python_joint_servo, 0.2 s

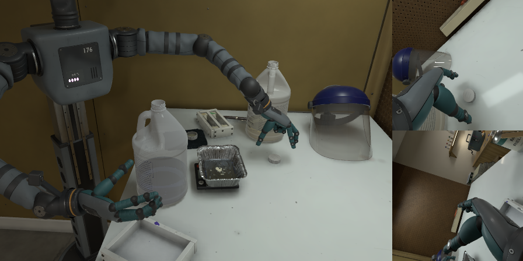R joints 62 46 -95 75 -118 -40 -58, 572 -92 209, 15 93 34, 98 -11 -15, 96, tips 15 -13 123, 21 106 124, 4 106 125, -13 107 122, -28 104 102. L joints 85 60 -105 70 56 -54 72, 538 461 70, -1 2 -100, -71 -71 -1, 96, tips 15 12 123, 24 -104 125, 6 -106 125, -10 -40 66, -21 -40 59. Torso joints 788. Camera 1076 -379 643, -66 58 -48, 66 75 1
right.servo_j([1.089, 0.797, -1.660, 1.312, -2.067, -0.704, -1.010])
right.gripper.move(0.096)
right.move_thumb(0.015, -0.013, 0.123)
right.move_index(0.021, 0.106, 0.124)
right.move_middle(0.004, 0.106, 0.125)
right.move_ring(-0.013, 0.107, 0.122)
right.move_little(-0.028, 0.104, 0.102)
left.servo_j([1.482, 1.053, -1.834, 1.215, 0.981, -0.941, 1.254])
left.gripper.move(0.096)
left.move_thumb(0.015, 0.012, 0.123)
left.move_index(0.024, -0.104, 0.125)
left.move_middle(0.006, -0.106, 0.125)
left.move_ring(-0.010, -0.040, 0.066)
left.move_little(-0.021, -0.040, 0.059)
torso.move(0.788)

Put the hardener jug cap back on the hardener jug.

right.move_thumb(0.015, -0.012, 0.123)
right.move_index(0.021, 0.105, 0.124)
right.move_ring(-0.013, 0.106, 0.122)
left.servo_j([1.468, 1.046, -1.834, 1.202, 0.978, -0.929, 1.259])
left.move_thumb(0.015, 0.009, 0.123)
left.move_middle(0.006, -0.105, 0.125)
left.move_ring(-0.010, -0.040, 0.065)
left.move_little(-0.022, -0.040, 0.059)
